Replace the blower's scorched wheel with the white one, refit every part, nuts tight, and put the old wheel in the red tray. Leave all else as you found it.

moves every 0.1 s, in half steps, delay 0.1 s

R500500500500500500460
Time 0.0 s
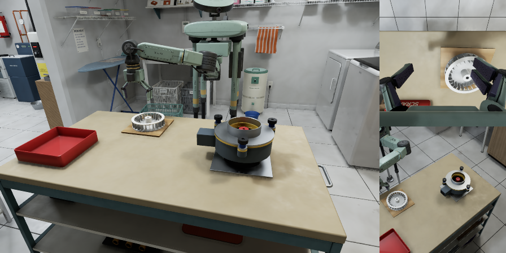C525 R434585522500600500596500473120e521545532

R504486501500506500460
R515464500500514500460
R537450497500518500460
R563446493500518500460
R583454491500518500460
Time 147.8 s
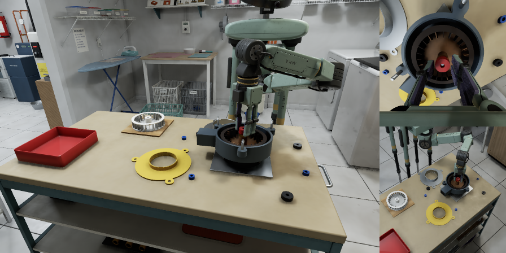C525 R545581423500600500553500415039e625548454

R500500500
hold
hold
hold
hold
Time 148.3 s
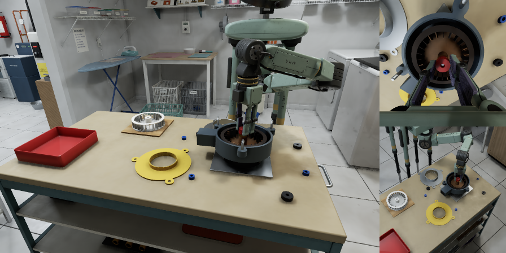C525 R545581423500600500553500415030e625548454

hold
hold
R500500500500492500500
R500500500500454500500e502480508
R500500500500412500500
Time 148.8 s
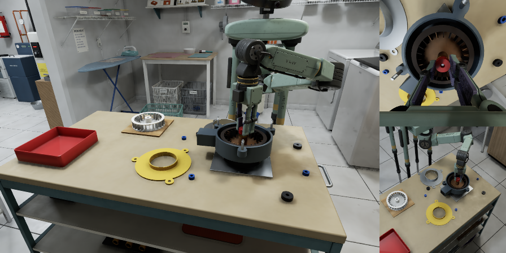C525 R545581423500600500555500416029e625548454

R500500500500394500500
R500500500500390500500
R500500500500388500500
R500500500500388500500
R500500500500388500500e499482509
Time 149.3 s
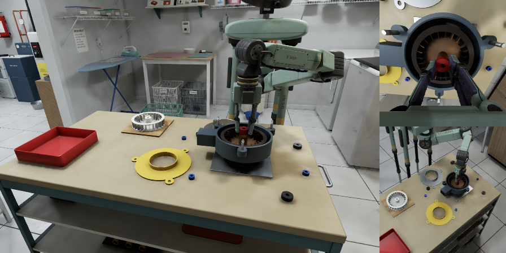C525 R545581423500600500600500495029e626539458

R498500501500390500500
R498500501500390500500e499502498
R498500501500388500500
R498500501500388500500e500500500
R498500501500390500500e500502500
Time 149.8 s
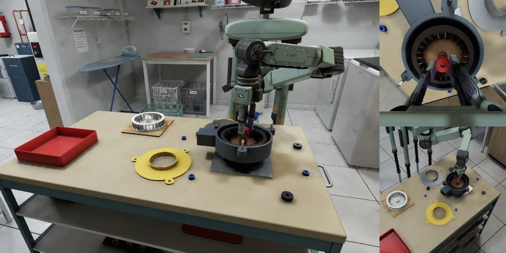C525 R545581423500600500554500584029e626535460

R497500499500390500500e499504498
R497500499500388500500e500500500
R497500499500386500500e501508496
R497500499500390500500
R497500499500390500500e501496502
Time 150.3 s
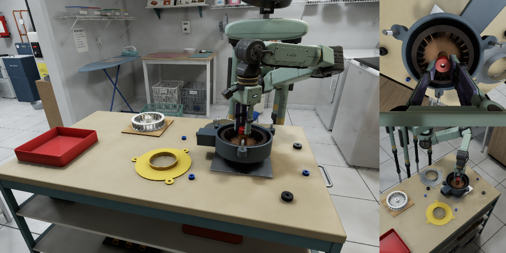C525 R545581423500600500445500583029e626535460

R497500499498388501500e500500500
R497500499498388501500e500502500
R499500498500390500500e500500500
R499500498500388500500e500502500
R499500498498388501500e500500500
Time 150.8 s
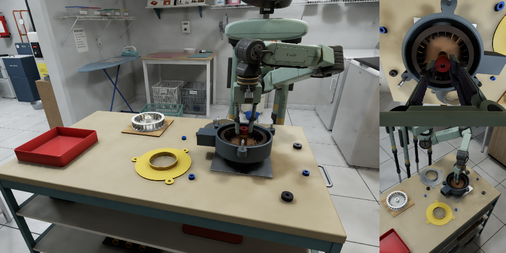C525 R545581423500600500400500505029e626536460

R499500498500386500500e499502498
R499500498500390500500e498498501
R499500498499392498500e498500501
R499500498500390500500e498498501
R499500498500388500500
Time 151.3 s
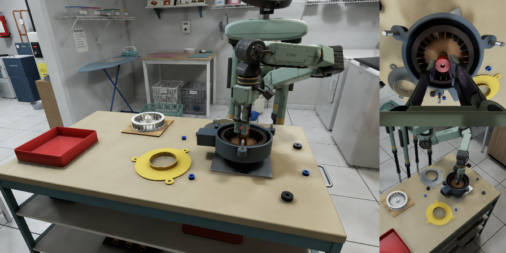C525 R545581423500600500454500411029e626536460

R500500500499396498500e496468516
R500500500500432500500
hold
hold
hold
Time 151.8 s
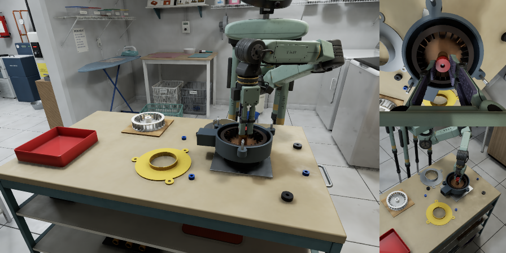C525 R545581423500600500513500401029e626531462

R500500500500500500510
hold
hold
hold
hold
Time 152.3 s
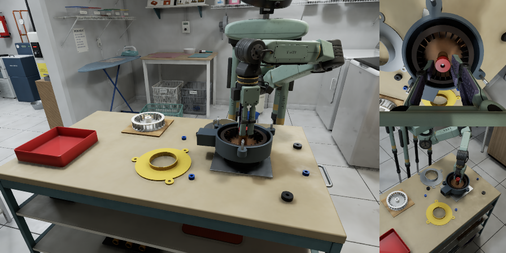C525 R545581423500600500513500401039e626531462

hold
R500500500500526500500
R500500500500570500500
R500500500500600500500
R500500500500610500500
R500500500499610498500
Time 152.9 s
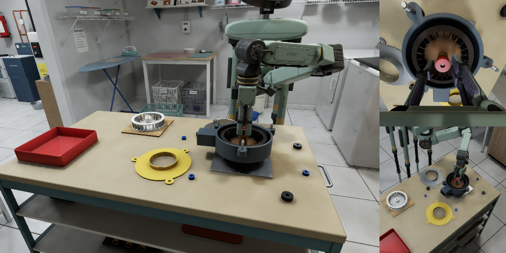C525 R545581423500600500469500405039e626535460

R500500500499608498500e496540480
R500500500500610500500
R500500500500610500500e499522490
R500500500500610500500e499502498
R500500500500608500500
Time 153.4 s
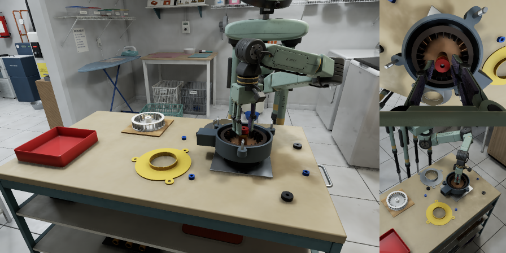C525 R545581423500600500401500490039e625544456

R500500500500610500500e501496502
R500500500500612500500
R500500500500610500500e501494504
R500502500500610500500e501496502
R502500499500610500500e500498500
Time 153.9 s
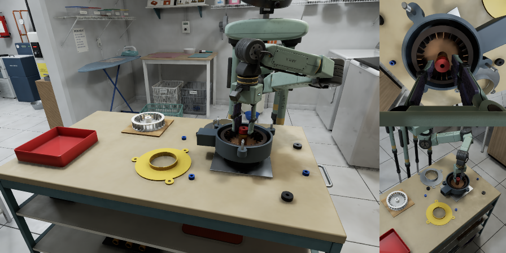C525 R545581423500600500441500581039e625544456

R500500500500608500500e500498500
R500500500500610500500
R500500500500610500500e501496502
R500500500500612500500
R500498500500610500500e501496502
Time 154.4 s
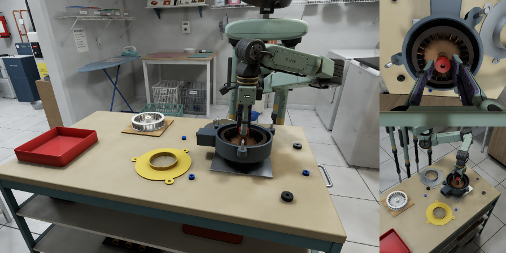C525 R545581423500600500540500592039e625545455

R500500500500610500500e501496502
R500500500500610500500e500500500
R500500500500610500500e500500500
R500500500500610500500e499504498
R500500500500610500500e501496502
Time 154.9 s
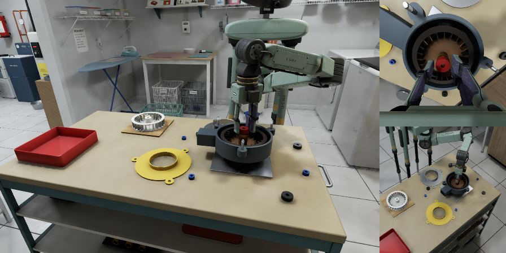C525 R545581423500600500598500522039e626544456

R500500500500612500500
R500500500500586500500e499510496
R500502500500544500500
hold
hold
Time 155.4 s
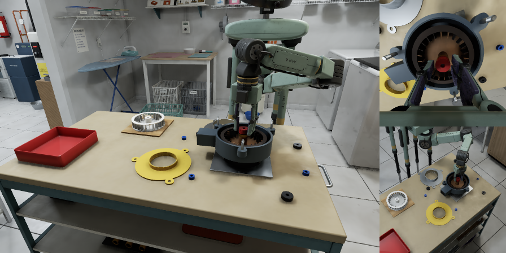C525 R545581423500600500583500444039e625546455

hold
R500500500500498500480
hold
R500500500500500500500
hold
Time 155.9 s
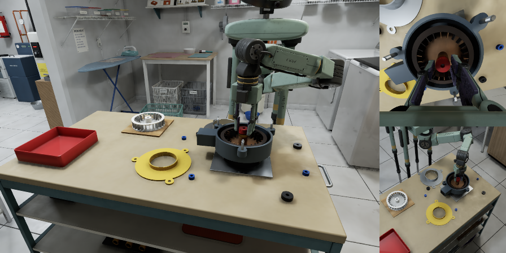C525 R545581423500600500583500444030e625546455

hold
hold
hold
hold
R500500500500476500500
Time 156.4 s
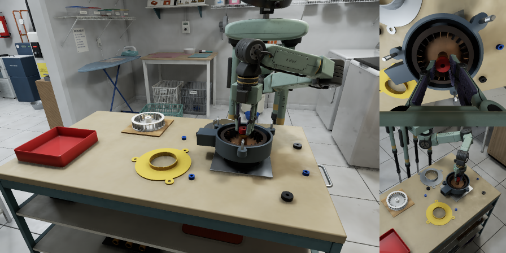C525 R545581423500600500583500444029e625546455

R500500500500432500500
R500500500500400500500
R500500500500388500500
R500500500500392500500
R498500501500390500500
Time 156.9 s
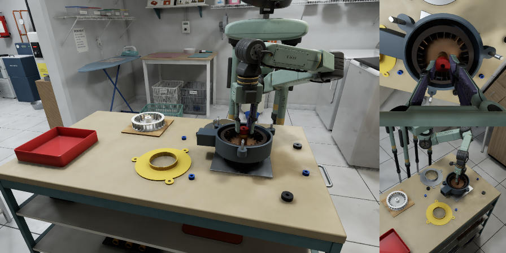C525 R545581423500600500599500516029e626540458

R500500500500388500500e499480509
R500500500500390500500e499490504
R500500500500388500500e499502498
R500500500500388500500e498498501
R497500499500390500500e499504498
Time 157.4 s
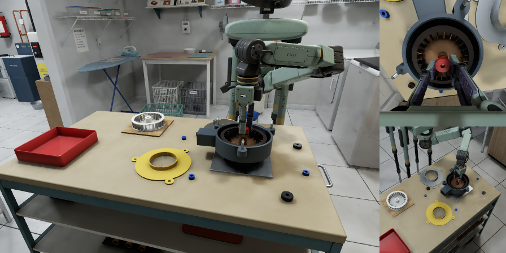C525 R545581423500600500536500593029e626536460

R497500499500388500500e501496502
R499500498500386500500e500500500
R500500500500388500500e500502500
R499500498500388500500e501510496
R499500498500390500500
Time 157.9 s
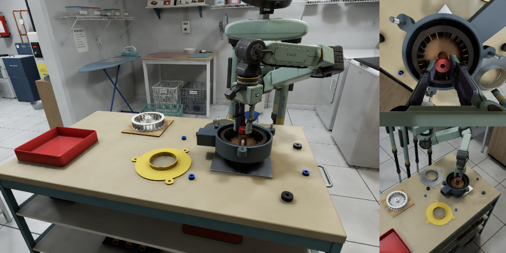C525 R545581423500600500436500577029e626536460

R499500498500390500500e498496501
R499500498500390500500e500498500
R499500498500388500500e499504498
R499500498500388500500e497500499
R499500498500388500500e499508496
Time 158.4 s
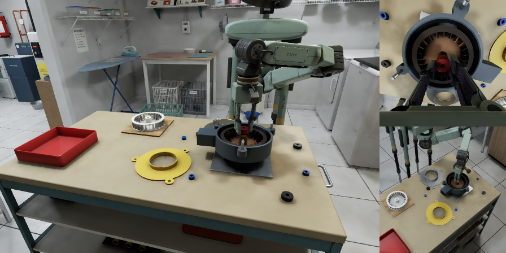C525 R545581423500600500401500483029e626535460

R499500498500390500500e498496501
R499500498500390500500e498498501
R500500500500388500500e499494503
R500500500500388500500
R500500500500390500500e497486505
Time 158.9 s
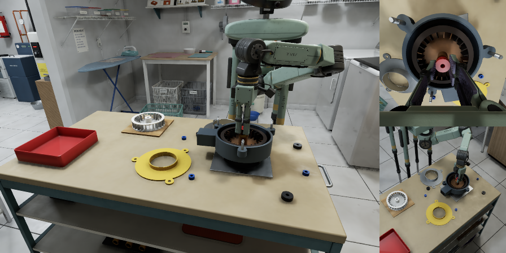C525 R545581423500600500474500403029e626533461

R499500498500414500500e497502497
R499500498500456500500
hold
hold
R500500500500502500510
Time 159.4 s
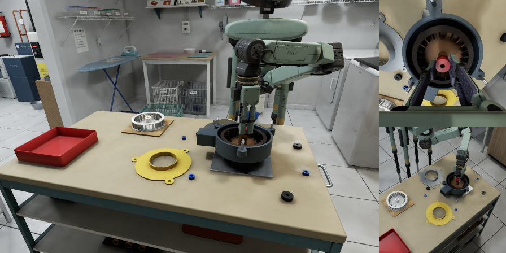C525 R545581423500600500514500401029e626533461

hold
hold
R500500500500500500500
R500500500500508500500
R500500500500546500500
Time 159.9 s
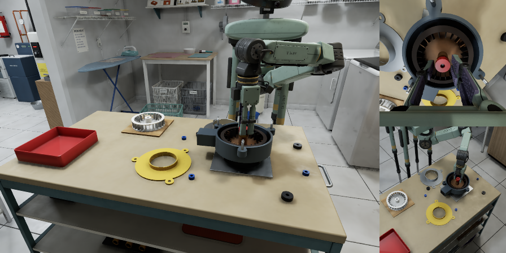C525 R545581423500600500512500401039e626533461

R500500500500588500500
R500500500500608500500e498540480
R500500500500610500500
R500500500500610500500
R500500500500612500500
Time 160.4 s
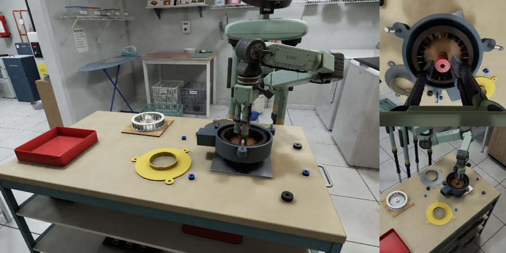C525 R545581423500600500433500426039e626541457

R500500500499610498500e496508495
R500502500500610500500
R500500500500610500500e500498500
R500500500500610500500e501494502
R500498500500612500500e500500500
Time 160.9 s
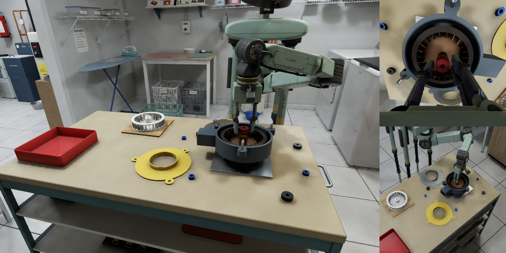C525 R545581423500600500405500530039e625544455

R500500500500612500500e501498502
R500500500500612500500
R500500500500610500500e501496502
R500500500500612500500
R500500500500610500500e501496502
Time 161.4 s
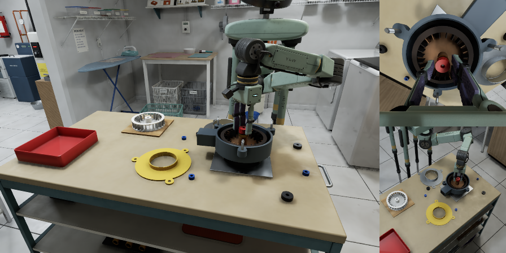C525 R545581423500600500480500598039e625545455

R500502500500608500500e501496502
R500500500500610500500e500500500
R500500500500610500500e501496502
R500500500500610500500
R500500500500610500500e503498501
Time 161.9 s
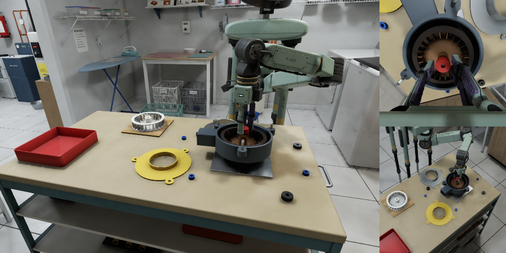C525 R545581423500600500574500567039e625545455

R500500500500610500500
R500498500500610500500e501496502
R500500500500610500500e501496502
R500500500500610500500e500502500
R500500500500604500500e501494502
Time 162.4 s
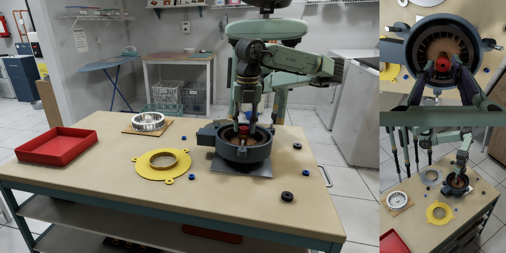C525 R545581423500600500598500480039e626544456

R500500500500564500500
hold
hold
hold
R500500500500500500480
hold
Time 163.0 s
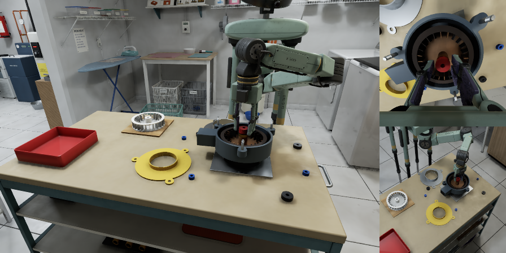C525 R545581423500600500583500444039e626544456

hold
hold
hold
hold
hold
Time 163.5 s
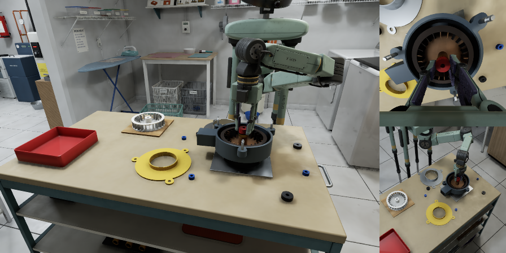C525 R545581423500600500583500444030e626544456

hold
R500500500500476500500
R500500500500430500500
R500500500500398500500e501464516
R500500500500392500500
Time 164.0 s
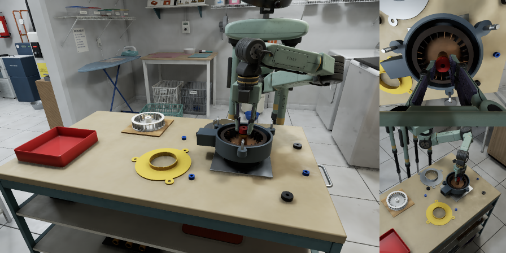C525 R545581423500600500594500466029e626542457

R500498500500390500500
R500498500500390500500e497486505
R500498500500390500500
R498498501500388500500e497502499
R498498501500390500500e497502499
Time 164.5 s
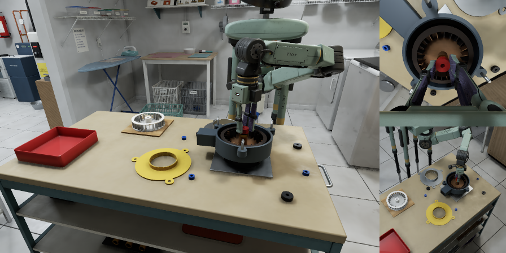C525 R545581423500600500577500564029e626535460

R498498501500390500500e499504496
R500498500500392500500e500498500
R499498498501390502500e500502500
R499498498500390500500e499496503
R497496499500388500500e499502498
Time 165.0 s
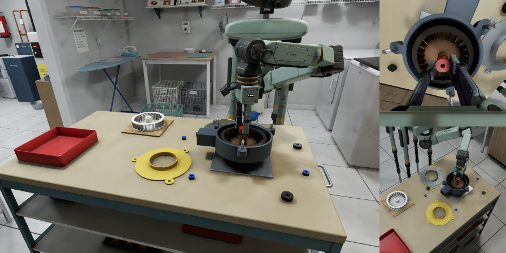C525 R545581423500600500484500599029e626535460

R497496499500388500500e501498502
R497496499500388500500e500502500
R499496498498390501500e501496502
R499496498498388501500e502500499
R499496498500390500500e498496501
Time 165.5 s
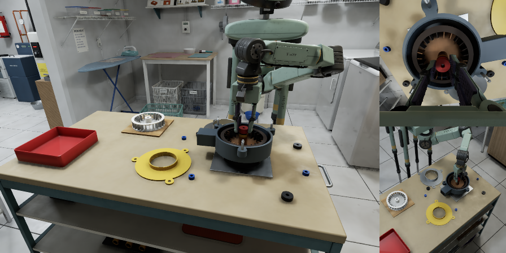C525 R545581423500600500406500535029e626535460

R499496498500388500500e500500500
R499496498498388501500e499494503
R499496498500390500500e497500499
R499494498500390500500e499504498
R500494500499388498500e499504498
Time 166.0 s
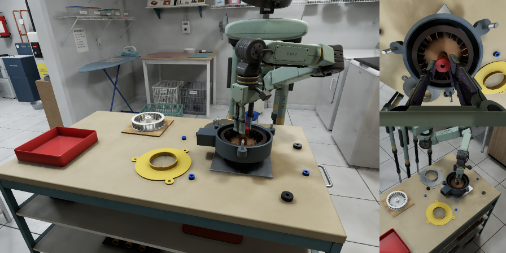C525 R545581423500600500422500437029e626535460

R500494500499390498500
R500498500500390500500
R500500500500412500500
R500500500500460500500e499492504
R499500498500490500500
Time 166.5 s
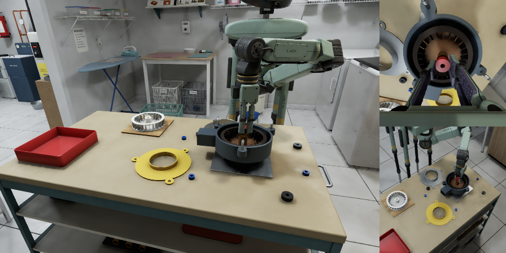C525 R545580423500600500512500401029e625530462

hold
hold
R501480502500504500500
R506464506500510500500
R521470527500516500500
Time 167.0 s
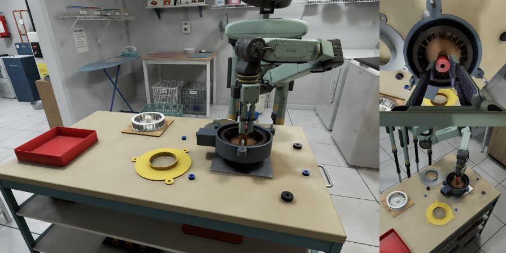C525 R545577423500600500511500401029e625529463

R538486547500522500500
R553496563500524500500
R560500574502524499500
R564504579502524499500e572520543
R563508577502524499500e570528543
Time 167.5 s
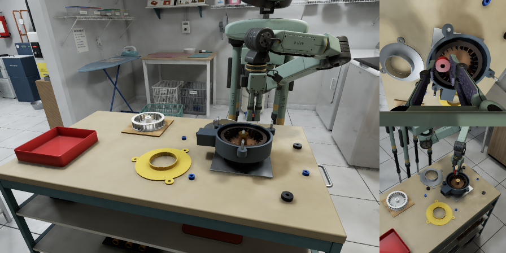C525 R556574436500600499493499400029e638530471

R561520575502524499500e566532545
R558532574502524499500e564540543
R554550565502524499500e560550538
R546568555502524499500e552558532
R533582540504522499500e540560521
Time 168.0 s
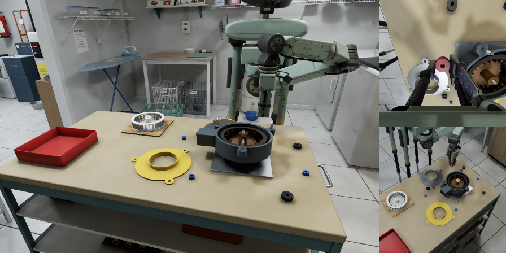C525 R572581456500600499470499404029e656540483

R523588528502522499500e529560512
R514584517500524500500e522560504
R505572509500522500500
R501554504500516500500
R501532502500508500500
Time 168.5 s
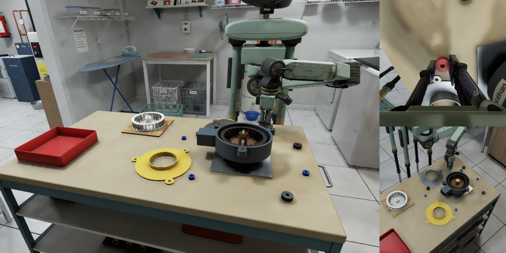C525 R577604463500600500451500413029e664555486

hold
R500502500
hold
hold
R500500500500500500516
hold
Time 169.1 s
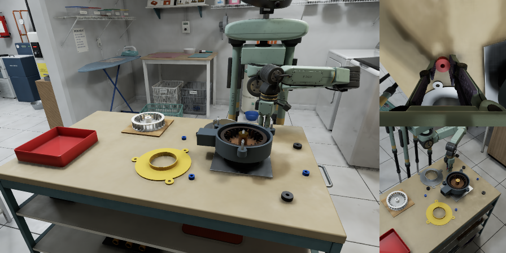C525 R577608463500600500448500415029e664558486

hold
hold
hold
hold
R499486498
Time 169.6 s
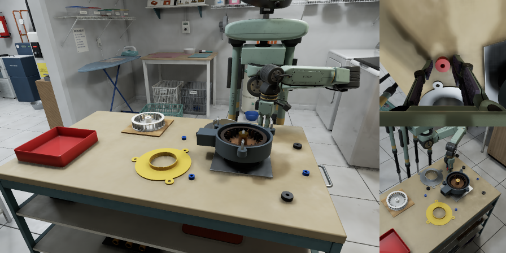C525 R577608463500600500448500415045e664558486

R499462498
R496434493
R490412486
R477408472e467450475
R461414454e451450456
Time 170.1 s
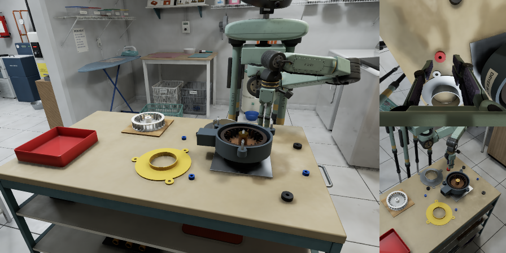C525 R576592461500600500448500415045e662551485

R449430436e440454447
R440448428e432460443
R434462420e425468441
R432474416e422476443
R432486414e423486446
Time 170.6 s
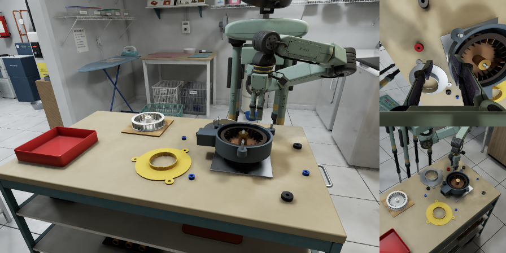C525 R561576443500600501447501415045e646539472

R432494414e421490449
R439502425e430498457
R453512441
R469516461
hold
